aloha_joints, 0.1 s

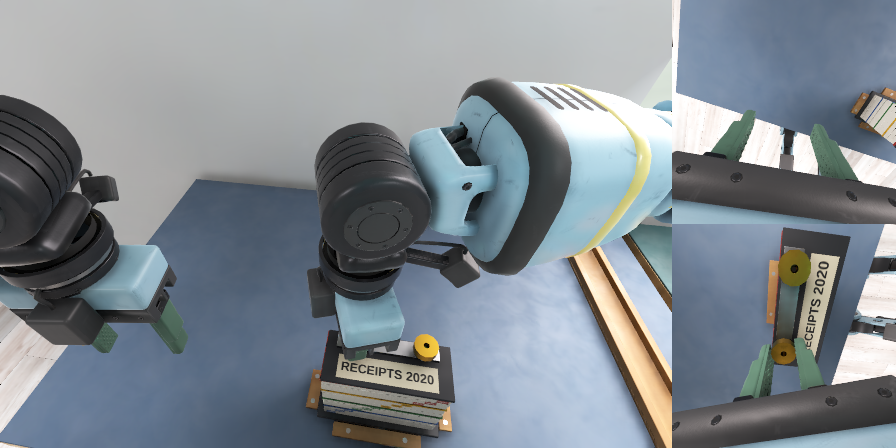R joints 129 19 -91 115 96 -87 -4, 396 -19 896, 1 1 -100, -98 -18 -1, 26. L joints 122 52 -77 132 99 -99 -100, 379 202 922, 0 -1 -100, -2 -100 1, 66. Torso joints 338. Base. Head 0 44. Camera 219 0 1242, 72 0 -69, 0 -100 0
[2.124, 0.911, -1.349, 2.310, 1.725, -1.727, -1.747, 0.60, 2.259, 0.327, -1.596, 2.010, 1.683, -1.524, -0.073, 0.23, 0.338, 0.000, 0.000, 0.000, -0.002, 0.768]

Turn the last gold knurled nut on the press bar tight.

[2.124, 0.910, -1.349, 2.310, 1.725, -1.727, -1.746, 0.60, 2.262, 0.331, -1.598, 2.012, 1.683, -1.524, 0.142, 0.18, 0.338, 0.000, 0.000, 0.000, -0.002, 0.768]
